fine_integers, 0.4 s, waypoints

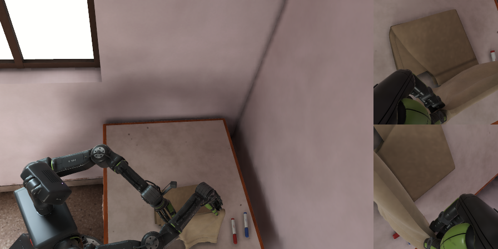R 680 -328 240, 32 -63 -71, 29 78 -56, 1, tips 17 35 125, 21 53 126, 2 49 126, -13 48 121, -28 49 109. L 498 -267 244, 22 -78 -58, -35 -62 71, 1, tips 17 -38 124, 21 -55 127, 6 -53 127, -13 -48 122, -28 -49 110. Base. Camera 48 -704 1673, 43 47 -77, 83 -55 13
68027,-32797,24014,2415,25747,-8957,114,1703,3498,12499,2135,5303,12645,172,4922,12606,-1292,4755,12125,-2801,4943,10911,49759,-26742,24394,22092,-2778,4438,58,1703,-3841,12418,2119,-5452,12684,586,-5345,12668,-1300,-4840,12220,-2765,-4921,10952,0,0,0

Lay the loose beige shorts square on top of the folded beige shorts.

72113,-20835,15315,3061,25909,-6495,31,2025,7706,10283,1853,2773,11377,503,3712,11895,-1269,4773,12199,-2794,5018,10910,54450,-14434,15715,25339,-3904,5154,0,2108,-7607,10393,1870,-2732,11381,512,-4008,11968,-1246,-4773,12163,-2756,-5002,10946,4,6,-3
